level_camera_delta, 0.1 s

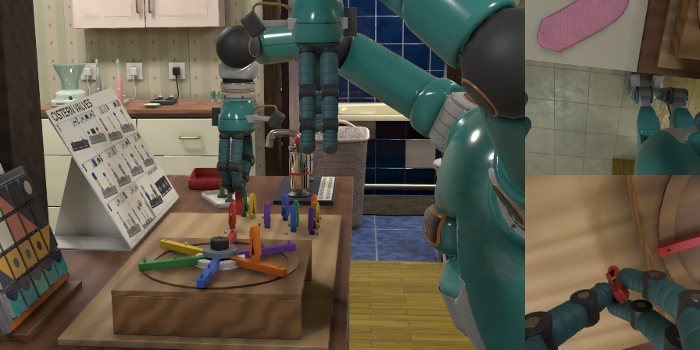R -46 310 1397, -2 100 -5, -36 -5 -93, 0, tips 0 -7 145, 12 13 147, -12 3 145. L 60 142 926, 0 100 0, 5 0 100, 126, tips 0 75 145, 12 -74 147, -12 -74 147. Base. Camera 466, 0 20 98, 100 2 0

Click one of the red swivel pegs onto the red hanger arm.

R497494442498518502500t500514493i500483493m500495497 L500499500500500500500 B500500500
